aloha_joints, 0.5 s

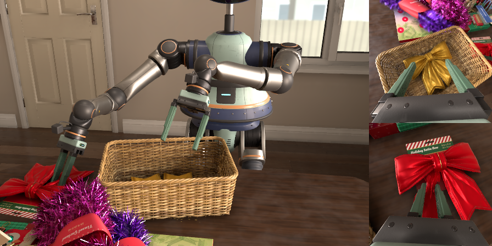R joints 48 42 -24 67 -149 75 29, 621 -486 16, 50 -26 -83, -46 -89 0, 23. L joints 86 -9 -66 55 -132 74 51, 630 -115 177, 61 -25 -75, -21 -97 15, 80. Torso joints 213. Camera 1532 13 618, -91 -12 -39, -12 99 -1
[1.503, -0.149, -1.159, 0.961, -2.312, 1.289, 0.887, 1.00, 0.834, 0.726, -0.426, 1.177, -2.599, 1.310, 0.510, 0.29, 0.213]

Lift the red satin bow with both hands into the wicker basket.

[1.446, -0.096, -1.166, 1.198, -2.225, 1.236, 0.691, 1.00, 0.594, 0.913, -0.330, 1.506, -2.431, 1.346, 0.488, 0.10, 0.213]
